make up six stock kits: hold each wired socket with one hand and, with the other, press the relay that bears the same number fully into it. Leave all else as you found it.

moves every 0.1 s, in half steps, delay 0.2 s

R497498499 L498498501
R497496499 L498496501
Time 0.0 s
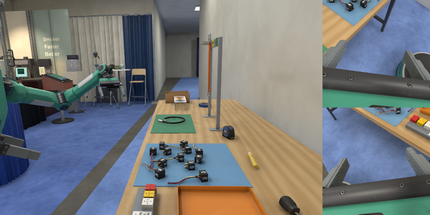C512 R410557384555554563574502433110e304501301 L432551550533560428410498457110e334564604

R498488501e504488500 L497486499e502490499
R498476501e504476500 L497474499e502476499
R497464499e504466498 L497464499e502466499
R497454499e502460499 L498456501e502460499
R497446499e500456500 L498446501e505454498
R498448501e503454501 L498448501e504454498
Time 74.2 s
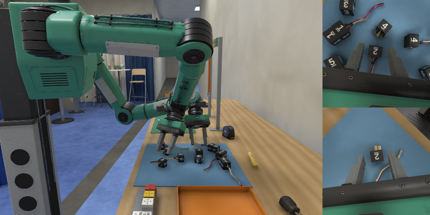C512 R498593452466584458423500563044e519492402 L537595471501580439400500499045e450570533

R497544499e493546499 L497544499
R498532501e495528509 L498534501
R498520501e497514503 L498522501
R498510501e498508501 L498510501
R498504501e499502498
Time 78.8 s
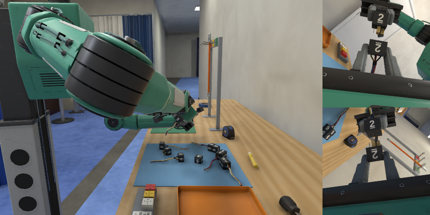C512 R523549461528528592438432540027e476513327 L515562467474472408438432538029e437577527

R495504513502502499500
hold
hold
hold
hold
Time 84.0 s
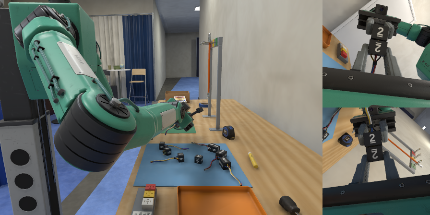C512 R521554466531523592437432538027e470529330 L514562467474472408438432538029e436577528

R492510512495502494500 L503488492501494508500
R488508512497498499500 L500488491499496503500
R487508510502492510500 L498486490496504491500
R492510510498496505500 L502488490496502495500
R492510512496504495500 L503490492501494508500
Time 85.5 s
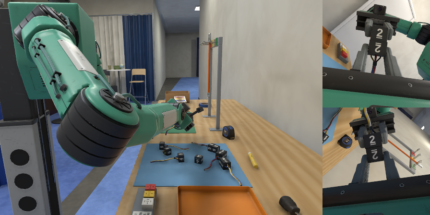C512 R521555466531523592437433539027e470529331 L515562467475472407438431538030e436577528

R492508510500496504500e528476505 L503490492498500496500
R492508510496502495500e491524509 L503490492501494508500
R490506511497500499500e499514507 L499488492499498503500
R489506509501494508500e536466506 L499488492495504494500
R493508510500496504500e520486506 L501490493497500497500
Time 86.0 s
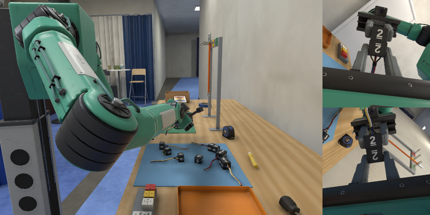C512 R520555467531523592437432538027e471529331 L515562467475472408438432538030e436577528

R492508510496502495500e483536510 L501490493501494506500
R490506511497500499500e497518508 L499488494499498503500
R491506509501494508500e534468507 L499488492497504493500
R493506510500496504500 L501490493498500496500
R493506510496502495500 L501490493501496506500
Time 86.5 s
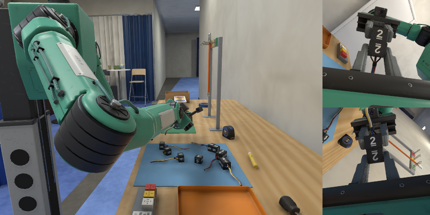C512 R520555467530523593437432537027e472527331 L515562467474472408437432539030e437577528

R492506510497500499500 L499490494499498503500
R491506509501494508500 L499490492495502494500
R493506510500498504500 L501492493497500497500
R493506510496504495500 L501490493501496506500
hold
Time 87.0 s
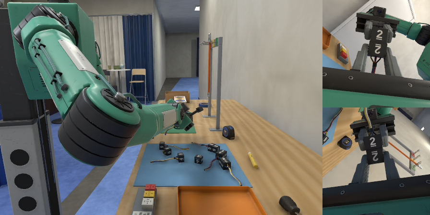C512 R520556467529523593437431537027e472527331 L515562467474471408437433539030e436577528

R493502508500498500500 L498490495500498500500
R496504506502496504500 L500494496498500496500
R499502503 L502498499499502498500
R498496501501500502500 L496500502
R497492499 L494502505501502497500
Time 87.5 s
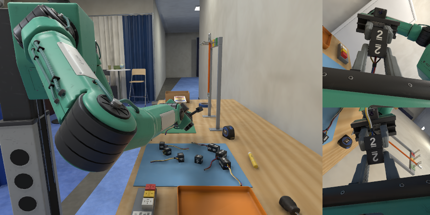C512 R521556467530523592437432538027e471528331 L515562467475472407438431538029e436577528

R499492498502502499500 L494502507
L496504506501502497500
hold
R502492499500500500500
hold
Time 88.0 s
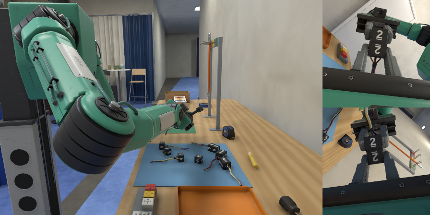C512 R520556467531523592437432538027e470530331 L515562467474472407438432538029e436577528

hold
R496498502500500500500 L494504507
hold
hold
hold
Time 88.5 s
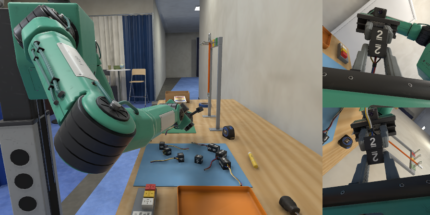C512 R520556467531523592437432538027e470530331 L515562467475472408438432538029e436577528

R496498502
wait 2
R498496501
hold
R496498502500500500500
hold
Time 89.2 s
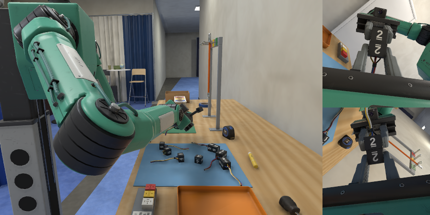C512 R520556467531523592437432538027e470530331 L515562467474472407438432538029e436577528

hold
hold
R498498501500500500519
hold
hold
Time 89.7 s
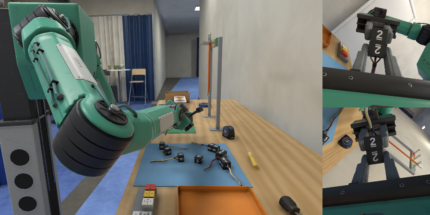C512 R520556467531522592437432538039e470531331 L515563467474472407438432538029e436577528

hold
R497496497 L496500500
R494488483 L485506496504500498500
R492482467501500502497 L476512491508498494500
R484482450497500503500 L475514487517496488500
R480488445493500508500 L477514484523496483500
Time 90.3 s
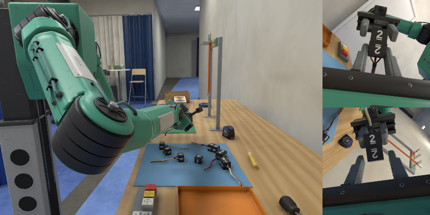C512 R520555464531522592437432538046e469526328 L513564467474474407437432537029e434578529

R482498460489500514500 L480514480527494481500
R489504481486500517500 L479514479529494481500
R492504493487500515500 L479516479530494480500
R494502496491500509500 L478518475530494478500
R496500500495500504500 L474518472530494478500
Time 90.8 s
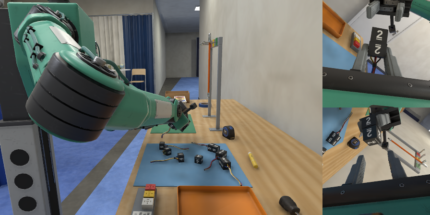C512 R516554454528533590444429544043e470511321 L508568461476500403425436518029e429579534

L473520470530494480500
L475520469530494480500
L475522469530494480500
L475522469530494480500
L475524469530494480500
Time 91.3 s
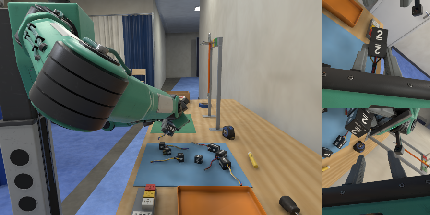C512 R516554454528537589447429546043e470510321 L502574453485531406413450497029e425580537

L475524469530494478500
L476522471530494478500
L477522473530494480500
R496498502498500501500 L479524472530492480500
R496500500495500504500 L480526474530492478500
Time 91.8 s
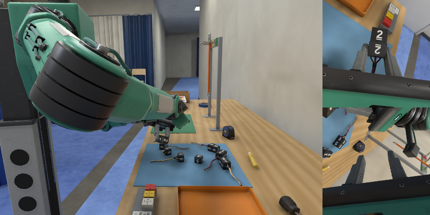C512 R516554454528537589447429546043e470510321 L495581444500560420406473480029e422580536

R495502498493500508500 L480526476530494478500
R494506496489500514500 L480534474530494480500
R490508493482500519500 L480546476525494482500e469508459
R490510492478500523500 L486564482513498490500e452508462
R489512490476500529500 L490572492505500498500
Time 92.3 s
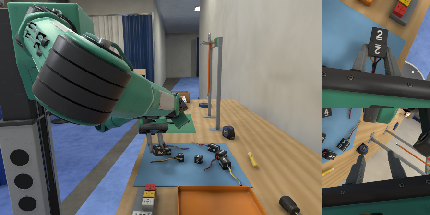C512 R515556452524547585454428552043e472506322 L491590437518577439405498470029e418582531

R490514492474500529500 L496566500
R490514493474500529500 L499548503
R488514492474502529500 L499526503
R488514492474502529500 L498510501499500498513
R488516492474500529500
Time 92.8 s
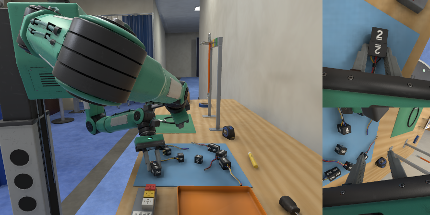C512 R513560450509569572473432568043e479502325 L490605436518578441405500470029e412582529

R489516494476500529500
R489516494476500529500
R488516492473500528500 L496498500
R489516494473500528500e541490537 L496486502
R489514496474500529500 L496466502
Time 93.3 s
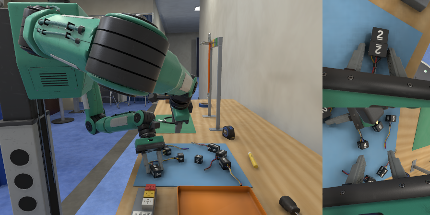C512 R510565447489583554490445583043e487500332 L490605436519578441405500470042e411582529

R488514497474502529500 L501444506498504501500e525498502
R488514497476502529500 L503434512498512501500e540494511
R489514496476500529500 L505446522498526501500
R489514496474500529500 L506464528496536502500
R489512496473500528500 L507476534496538502500
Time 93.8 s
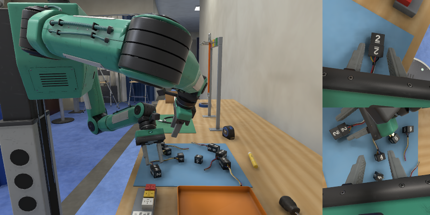C512 R508568446468587537503462593043e497499342 L490593437515578439403500476042e418581531

R490512498475500527500 L507478536496540502500
R488512499476500529500 L509480540496540502500
R485514496476500529500 L514480542496540500500
R490514498477500526500 L512486547496540502500
R493514499480500520500 L514488551496538502500
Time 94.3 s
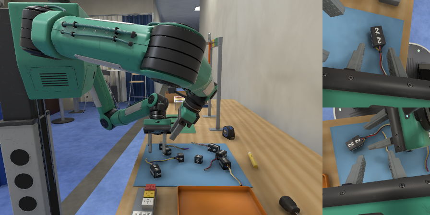C512 R506573445443581515510489599043e504502354 L493587447489576436401498515042e432577540

R494518501488500512500 L514490551496538502500
R494518501494500505500 L514494551496540502500
R496512500 L513496549496540502500
L514498551498540501500e552468527
L513500549498538501500e560458541
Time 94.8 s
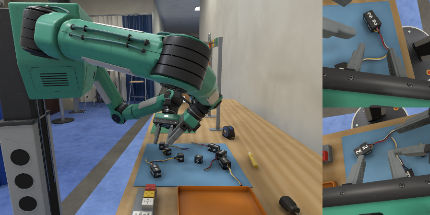C512 R505577444435576507511500599043e507505360 L497586459468574440411498546042e445571547

L512504547496538502500e566448549
Re504496505 L512506547496538502500e564442546
L511508543496538502500e560442537
L509512540496534502500e553448525
L509518535498528501500e540460515
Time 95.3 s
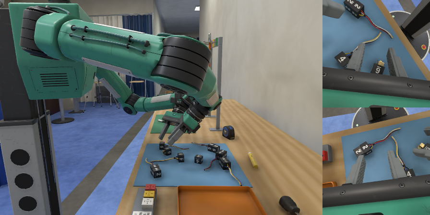C512 R505577444435576507511500599043e507504360 L501587472448572453433499574042e460558559

L507524525499516498500e520478506
L505524515
L500514509
L499504503500500500500
hold
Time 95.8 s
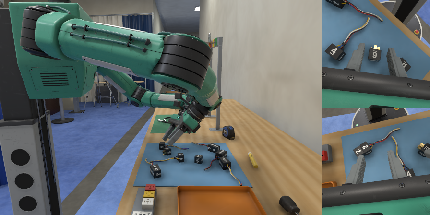C512 R505577444435576507511500599043e507504360 L503593478441571462446500584042e465553561

hold
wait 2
R500498500
L497498499
hold
hold
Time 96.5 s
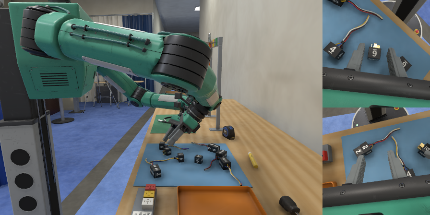C512 R505577444435576507511500599043e507504360 L503593478441571462446500584042e465553561

L498510501
L498524501
L498538501500502500500
L498544501
L498540501
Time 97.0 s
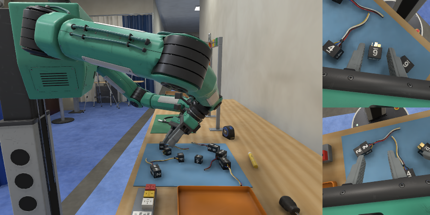C512 R505577444435576507511500599043e507504360 L503598478440571462447500585042e464554560

L498530501
L498518501
L498508501
L498502501
hold
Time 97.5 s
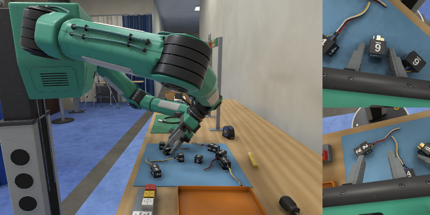C512 R505577444435576507511500599043e507504360 L503605478440571462447500585042e464555558

L498500501500500500460
L498500501500500500460
L498500501500500500461
hold
L498494501
L498482501
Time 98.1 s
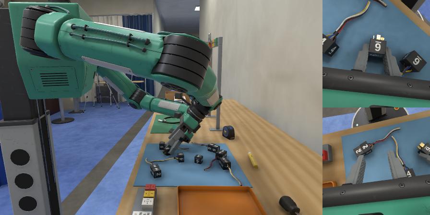C512 R505577444435576507511500599043e507504360 L503605478440570462447500585027e464555558

L498462501
L496440502
R496498511 L493426514503492503500
R493500527 L489426534505478506500
R490502551 L482436557507470510500
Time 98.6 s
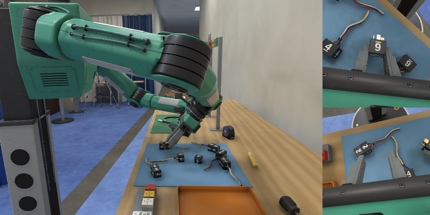C512 R505577446435576507511500599043e507504361 L502592480441571461443498582027e464553561

R489502573 L476446572508466512500
R486504590 L474452584508466514500
R484506595e523514582 L471458592508466514500
R484508597e521514587 L471462596509468511500e441472588
R484510597e516518589 L470466599509470509500
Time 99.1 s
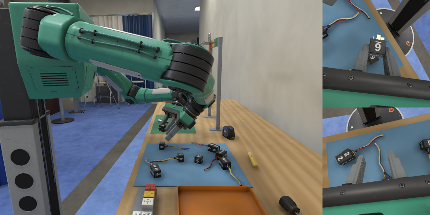C512 R502579466435576507511500599043e512508376 L496579501448569449422485560027e451551581

R484514597e509522588 L470468599507472510500
R484520595e503526591 L468472600507472510500
R486528585e497528587 L471476592506478508500
R488536571e492528576 L476478579505486506500
R491536548 L482484557503492503500
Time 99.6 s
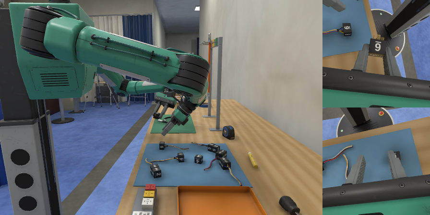C512 R499584489435575507511500599043e514514400 L490573525456568442412477540027e433541603

R493532523 L489488534501496502500
R497522508 L492494517
hold
hold
L499498498
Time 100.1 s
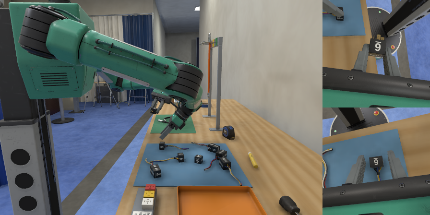C512 R498591497435575507511500599043e513518408 L487570534456568441410474536027e427536608

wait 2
R498498496
R499498494 L498498496
hold
L498498496
hold
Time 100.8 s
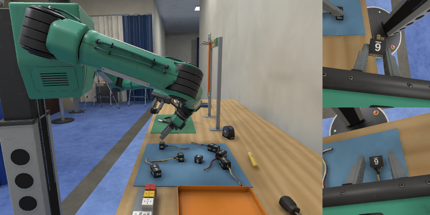C512 R498591496435576507511500599043e513518407 L487570534456568441411474536027e427536608

hold
R501510497500502500503
R502524495
R502540495
R500546496
R498542496
